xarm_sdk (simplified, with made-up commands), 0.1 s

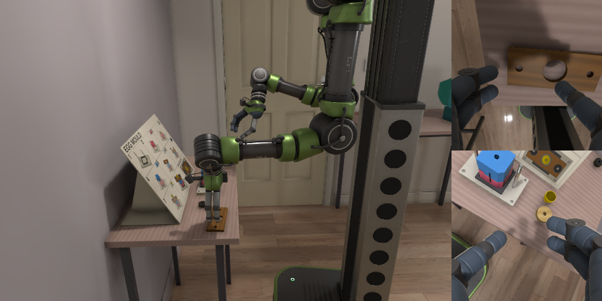R 394 -149 993, 56 15 -82, 64 -70 31, 42, tips 0 -30 145, 12 29 147, -12 29 147. L 424 252 859, 0 0 -100, 6 -100 0, 60, tips 0 39 146, 12 -38 147, -12 -38 147. Camera 243 1057 1362, 16 -92 -35, -99 -16 -4
right.set_servo_cartesian([393.7, -149.0, 993.0, 159.3, -29.3, 53.0])
right.set_gripper_position(283)
right.move_thumb(0.0, -30.1, 145.2)
right.move_index(11.5, 29.1, 146.9)
right.move_middle(-11.5, 28.9, 146.7)
left.set_servo_cartesian([423.9, 251.6, 858.9, 179.9, -0.1, 3.2])
left.set_gripper_position(404)
left.move_thumb(0.0, 39.1, 145.7)
left.move_index(11.5, -37.9, 146.7)
left.move_middle(-11.5, -37.9, 146.7)

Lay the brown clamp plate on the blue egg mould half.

right.set_servo_cartesian([393.4, -149.2, 992.7, 159.2, -29.4, 53.0])
right.set_gripper_position(288)
right.move_thumb(0.0, -30.4, 145.3)
right.move_index(11.5, 29.7, 146.5)
right.move_middle(-11.5, 29.0, 146.9)
left.set_servo_cartesian([423.9, 251.9, 856.6, 180.0, -0.1, 3.2])
left.set_gripper_position(407)
left.move_thumb(0.0, 39.3, 145.7)
left.move_index(11.5, -38.3, 146.7)
left.move_middle(-11.5, -38.3, 146.7)
